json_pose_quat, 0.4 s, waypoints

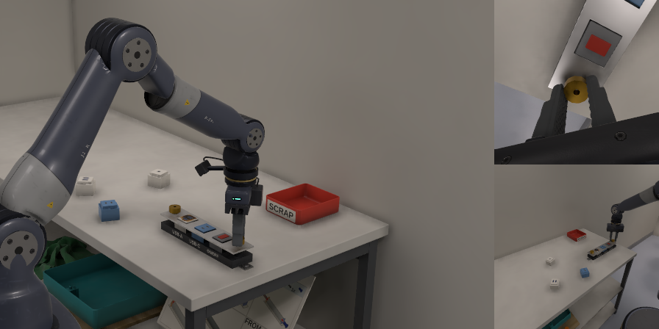R 564 49 59, -1 0 -100, 67 75 0, 24. Base. Camera -328 -1209 772, 55 76 -34, 82 -58 3
{"arm": {"position": [0.564, 0.049, 0.059], "rotation": [0.005, -0.356, -0.934, 0.000], "gripper": 0.024}, "base": [0.000, 0.000, 0.000]}

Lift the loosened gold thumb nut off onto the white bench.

{"arm": {"position": [0.564, 0.049, 0.063], "rotation": [0.006, -0.069, -0.998, -0.003], "gripper": 0.000}}
